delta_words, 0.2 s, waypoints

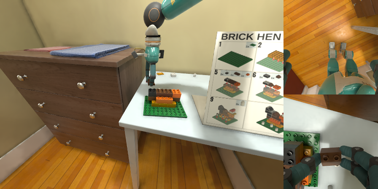R 42 182 410, 0 100 1, -6 -1 100, 26, tips 0 -22 145, 12 22 146, -12 22 147. L -265 -133 -16, 0 100 0, 70 0 72, 126, tips 0 75 145, 12 -74 147, -12 -74 147. Base. Head -46 32. Camera 256, 0 53 85, 100 0 0

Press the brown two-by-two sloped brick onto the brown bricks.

R right 18 up 27 near 46 cw 5 close 15t500517494i500487496m500487496 L right 1 up 1 near 1 tipaway 0 B501500500 E501500
